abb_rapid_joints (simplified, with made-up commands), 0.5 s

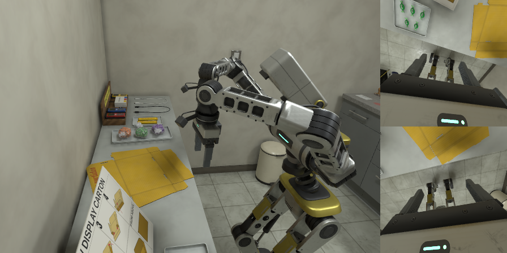R joints 139 32 -113 93 -51 93 -126, 414 -139 285, 3 0 -100, 0 -100 0, 104. L joints 139 22 -124 72 -44 93 -137, 481 145 300, 2 -4 -100, 9 -100 4, 79. Torso joints 360. Base. Camera 667 815 733, -19 -88 -44, -98 18 5
T_ROB_R: MoveAbsJ [139.2,31.6,-113.0,92.9,-51.0,93.4,-125.8], v10, fine, tool0;
T_ROB_R: g_MoveTo 104.0;
T_ROB_L: MoveAbsJ [138.9,22.1,-124.0,72.1,-43.9,92.6,-136.7], v10, fine, tool0;
T_ROB_L: g_MoveTo 79.0;
Set_torso [360.3];
Set_base [0.0,0.0,0.0];

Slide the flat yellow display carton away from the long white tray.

T_ROB_R: MoveAbsJ [126.7,31.6,-119.8,84.8,-64.7,79.4,-135.4], v300, fine, tool0;
T_ROB_R: g_MoveTo 99.0;
T_ROB_L: MoveAbsJ [127.6,15.5,-125.8,72.5,-45.8,70.4,-116.8], v300, fine, tool0;
T_ROB_L: g_MoveTo 47.0;
Set_base [0.1,-0.1,0.0];
